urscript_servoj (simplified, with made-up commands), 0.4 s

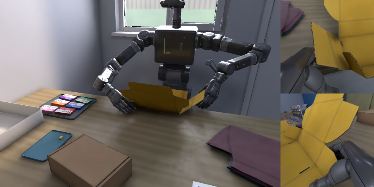R joints 54 35 -43 62 112 -61 -23, 582 -154 816, -26 69 -68, 85 50 18, 96, tips 28 -10 124, 21 102 125, 4 104 125, -10 105 121, -28 103 103. L joints 76 72 -85 119 76 -42 65, 439 202 841, -17 -58 -80, -97 -3 23, 84, tips 15 3 124, 21 -96 126, 4 -96 126, -12 -97 121, -28 -97 106. Torso joints 229. Base. Camera 1518 174 1321, -88 -26 -40, -28 96 0
right: servoj([0.9396, 0.6119, -0.7464, 1.0845, 1.9629, -1.0654, -0.3930])
right: rq_move(0)
right: set_thumb([0.028, -0.010, 0.124])
right: set_index([0.021, 0.102, 0.125])
right: set_middle([0.004, 0.104, 0.125])
right: set_ring([-0.010, 0.105, 0.121])
right: set_little([-0.028, 0.103, 0.103])
left: servoj([1.3225, 1.2581, -1.4824, 2.0684, 1.3199, -0.7259, 1.1398])
left: rq_move(33)
left: set_thumb([0.015, 0.003, 0.124])
left: set_index([0.021, -0.096, 0.126])
left: set_middle([0.004, -0.096, 0.126])
left: set_ring([-0.012, -0.097, 0.121])
left: set_little([-0.028, -0.097, 0.106])
set_torso([0.229])
set_base([0.000, 0.000, 0.0000])

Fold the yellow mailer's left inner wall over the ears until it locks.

right: servoj([0.9052, 0.6093, -0.7408, 1.0952, 1.9612, -1.0379, -0.4249])
right: set_thumb([0.000, -0.008, 0.121])
right: set_index([0.021, 0.104, 0.125])
right: set_middle([0.004, 0.103, 0.126])
right: set_ring([-0.015, 0.103, 0.122])
right: set_little([-0.028, 0.102, 0.104])
left: servoj([1.3258, 1.2586, -1.4806, 2.0687, 1.3243, -0.7297, 1.1370])
left: rq_move(34)
left: set_thumb([0.015, 0.002, 0.125])
left: set_middle([0.004, -0.096, 0.125])
left: set_little([-0.027, -0.097, 0.106])
set_torso([0.228])
set_base([0.000, 0.000, 0.0002])
